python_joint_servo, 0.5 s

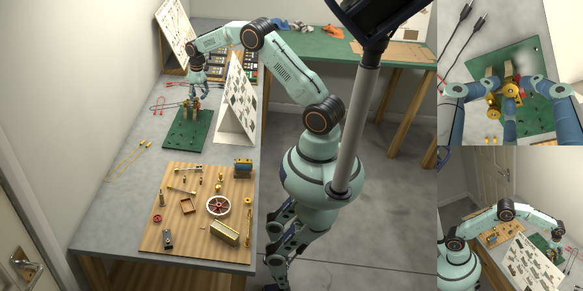R joints 33 46 72 3 58 -162, 516 -336 974, 0 0 -100, -61 79 0, 33, tips 0 -25 146, 21 12 146, -21 12 147. Torso joints 314. Base. Camera 263 1046 1853, 8 -76 -65, -99 -12 3
arm.servo_j([0.575, 0.797, 1.260, 0.055, 1.011, -2.827])
arm.gripper.move(0.033)
arm.move_thumb(0.000, -0.025, 0.146)
arm.move_index(0.021, 0.012, 0.146)
arm.move_middle(-0.021, 0.012, 0.147)
torso.move(0.314)
base.move(0.000, 0.000, 0.000)

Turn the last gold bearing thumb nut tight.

arm.servo_j([0.575, 0.797, 1.260, 0.055, 1.011, -2.824])
arm.gripper.move(0.019)
arm.move_thumb(0.000, -0.015, 0.146)
arm.move_index(0.015, 0.008, 0.146)
arm.move_middle(-0.017, 0.010, 0.147)
